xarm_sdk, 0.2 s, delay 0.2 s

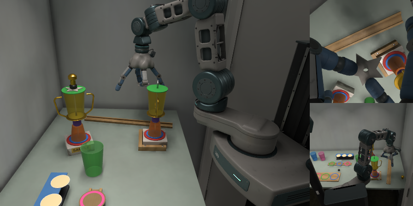R 338 -420 195, 0 0 -100, 3 100 0, 24, tips 0 -21 127, 103 0 153, 0 22 127, -102 0 154. Base. Camera 578 499 553, -29 -86 -41, -95 30 5
arm.set_servo_cartesian([338.2, -420.1, 194.7, -179.8, 0.3, 178.2])
arm.set_gripper_position(128)
arm.move_thumb(0.0, -20.9, 126.9)
arm.move_index(103.4, 0.0, 152.6)
arm.move_middle(0.0, 22.2, 127.2)
arm.move_ring(-101.9, 0.0, 153.7)
base.move(0.0, 0.0, 0.0)

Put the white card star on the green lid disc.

arm.set_servo_cartesian([335.2, -360.4, 272.9, -180.3, 0.0, 180.9])
arm.set_gripper_position(49)
arm.move_thumb(0.0, -19.2, 125.6)
arm.move_index(102.8, 0.0, 153.0)
arm.move_middle(0.0, 19.2, 124.6)
